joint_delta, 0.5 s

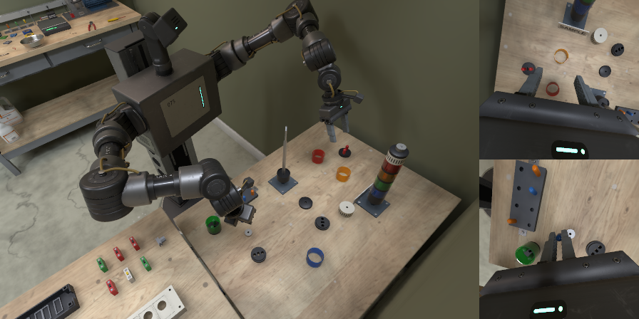R joints 109 32 -108 96 -66 28 -128, 541 -181 84, -9 30 -95, 96 28 0, 11. L joints 126 30 -121 92 -61 13 -37, 646 250 183, 39 -7 -92, -18 -98 0, 62. Torso joints 555. Base. Camera 880 -498 862, -48 48 -73, 76 64 -8

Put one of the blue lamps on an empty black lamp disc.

R471466464263497521503489 L500500500500500500500500 B500500500
